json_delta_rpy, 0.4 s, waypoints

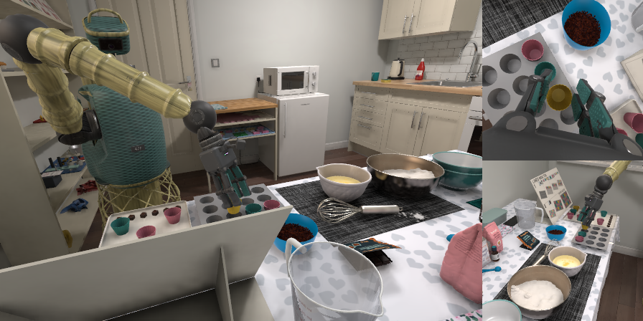R 875 92 89, 37 19 -91, 45 -89 0, 46. Base. Camera 1374 -229 424, -77 53 -37, 58 81 -5

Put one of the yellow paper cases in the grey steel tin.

{"arm": {"position": {"x": -0.4, "y": 0.3, "z": -30.4}, "grip": 0.50}}
